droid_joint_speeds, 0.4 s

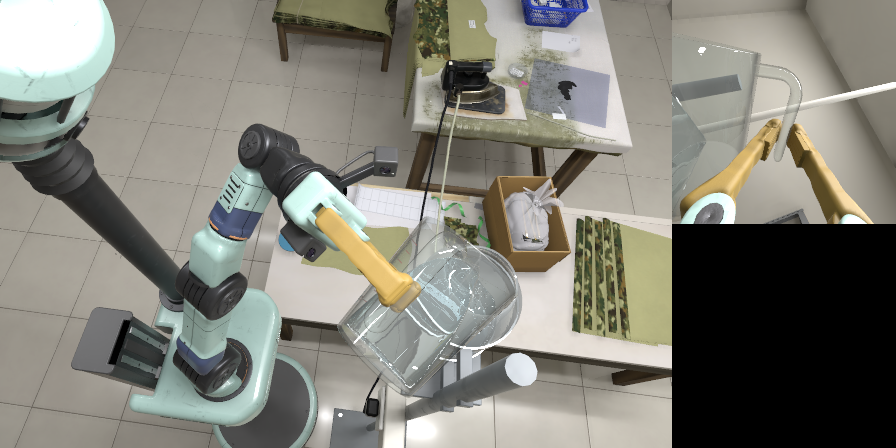R joints -58 13 38 70 -93 -18, 322 23 1144, 66 -72 23, -44 -11 89, 9. Torso joints 935. Camera 284 -98 1486, -5 45 -89, 99 13 1

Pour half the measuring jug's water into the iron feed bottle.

[0.00, 0.02, -0.03, 0.00, 0.00, -0.01, 1.00, 0.000]
